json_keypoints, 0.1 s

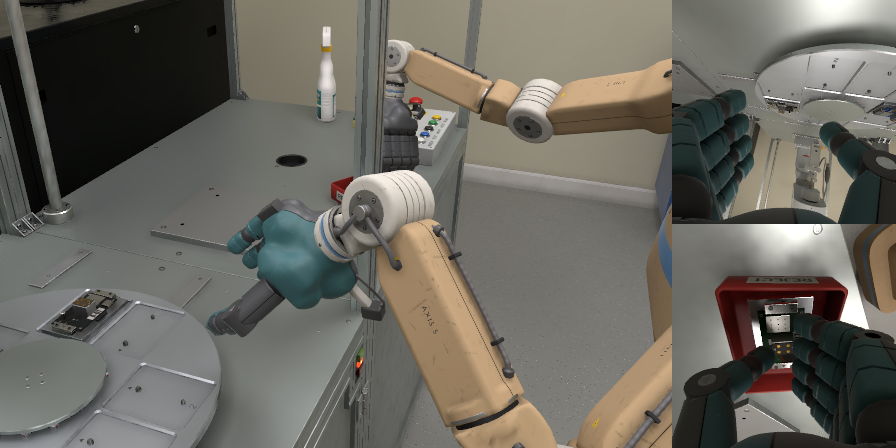R 666 -417 60, 5 23 -97, -84 53 8, 20, tips 0 -24 180, 43 21 183, 14 21 183, -14 21 183, -43 21 183. L 638 288 194, 73 -16 -66, 4 98 -20, 83, tips 0 57 181, 43 -52 183, 14 -52 183, -14 -52 183, -43 -52 183. Camera 295 902 665, 30 -83 -47, -94 -34 1
{"right": {"points": [660.0, -444.8, 176.7, 683.2, -427.4, 58.5, 649.6, -406.4, 61.7], "thumb": [0.0, -24.2, 180.3], "index": [42.7, 21.3, 183.2], "middle": [14.2, 21.3, 183.3], "ring": [-14.2, 21.3, 183.2], "little": [-42.7, 21.3, 183.2]}, "left": {"points": [549.7, 307.8, 272.8, 639.7, 338.8, 183.5, 635.8, 238.1, 203.7], "thumb": [0.0, 56.6, 180.7], "index": [42.7, -51.9, 183.1], "middle": [14.2, -51.9, 183.1], "ring": [-14.2, -51.9, 183.1], "little": [-42.7, -51.9, 183.1]}}

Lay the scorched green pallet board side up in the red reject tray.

{"right": {"points": [660.9, -443.7, 177.5, 684.1, -426.4, 59.4, 650.4, -405.2, 62.6], "thumb": [0.0, -24.5, 180.2], "index": [42.7, 21.0, 183.1], "middle": [14.2, 21.6, 184.3], "ring": [-14.2, 21.0, 183.1], "little": [-42.7, 21.0, 183.1]}, "left": {"points": [549.9, 308.0, 272.5, 639.9, 338.7, 183.1, 636.0, 238.3, 203.5], "thumb": [0.0, 56.0, 180.6], "index": [42.7, -52.3, 183.2], "middle": [14.2, -51.7, 183.1], "ring": [-14.2, -51.7, 183.1], "little": [-42.7, -51.7, 183.1]}}
